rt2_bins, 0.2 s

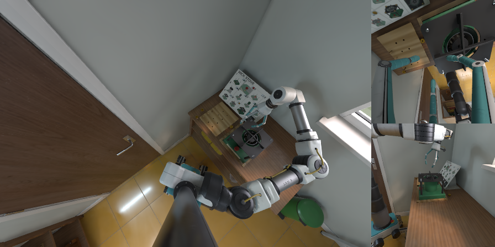R 531 -240 271, -20 19 -96, -97 -19 16, 85, tips 0 -49 199, 42 24 199, -42 24 199. Base. Camera 34 12 1137, 34 15 -93, 39 -92 -1

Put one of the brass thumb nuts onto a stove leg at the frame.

0 137 142 117 151 117 198 131 128 128 128 128 128 128 128 128 128 128 128 128
